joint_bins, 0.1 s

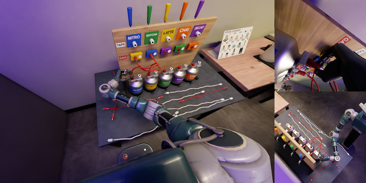R joints 37 2 -56 71 -59 -102 4, 598 -114 220, 2 -100 -7, 100 1 9, 9, tips 13 33 124, 17 59 125, 6 56 125, -10 43 56, -22 41 51. Torso joints 730. Base. Head -16 56. Camera 122 -21 719, 53 -16 -83, -28 -96 0

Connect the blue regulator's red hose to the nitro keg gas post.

128 128 128 128 128 128 128 0 127 126 129 128 128 128 128 129 128 128 128 128 128 128 128 128 128 128 128 128 128
